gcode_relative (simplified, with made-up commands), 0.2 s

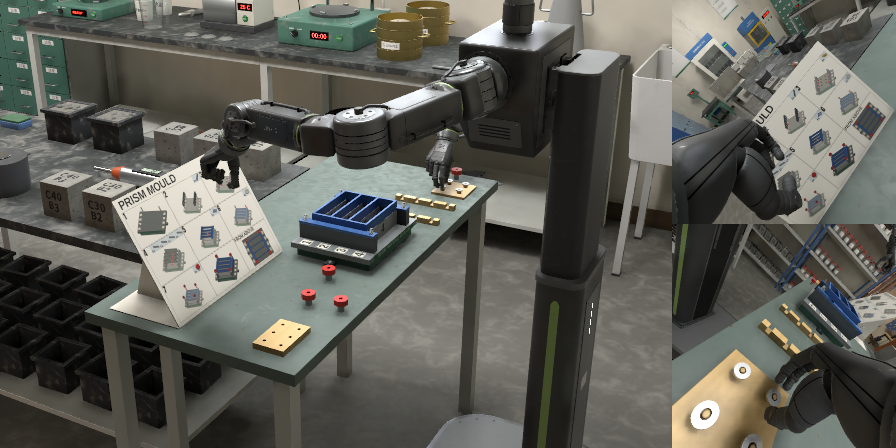R 374 -419 832, 0 0 -100, 0 100 0, 28, tips 13 19 105, 20 59 105, 6 59 105, -8 34 55, -18 33 50. L 533 403 1081, 0 -1 -100, -97 26 0, 11, tips 14 -23 91, 14 -56 92, 6 -37 62, -8 -34 56, -18 -33 50. Base. Camera -555 1891 1815, 44 -80 -41, -88 -48 -1

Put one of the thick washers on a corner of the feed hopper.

T1 G91 G1 X-0.4 Y0.4 Z-4.0 A0.0 B0.0 C0.0 S18.8
T1 M100 (thumb) 0.0 1.5 0.0
T1 M100 (index) 0.0 -1.0 0.0
T1 M100 (middle) 0.0 -2.2 0.0
T2 G91 G1 X0.0 Y0.0 Z0.0 A0.0 B0.0 C0.0 S11.2
